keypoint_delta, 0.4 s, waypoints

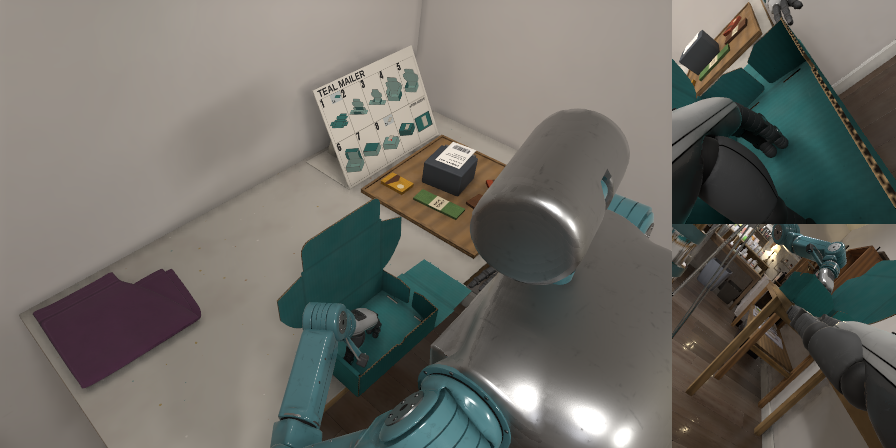R 408 1064 912, -40 88 -26, -73 -47 -49, 29, tips 55 104 75, 26 143 96, 5 153 102. L 55 981 683, 0 100 2, -58 2 -81, 85, tips 15 5 125, 21 -94 126, 4 -95 125. Base. Camera 1818, 0 67 74, 100 0 0

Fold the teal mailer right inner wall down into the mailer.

R470491480505504502498500497t500500500m500500500 L498514497510499510493501486t500493501i500502500m500501501 B500500500
